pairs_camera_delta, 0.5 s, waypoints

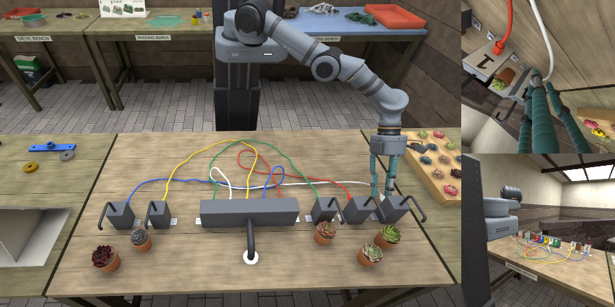R 515 135 793, 2 99 16, -2 -16 99, 36. Base. Camera 719, 0 -69 -72

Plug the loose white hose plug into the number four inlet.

position x=-2 y=-70 z=-5 rotation rx=+0.2 ry=-0.1 rz=+0.5 | base forward=+0 left=+0 turn_left=+0.0
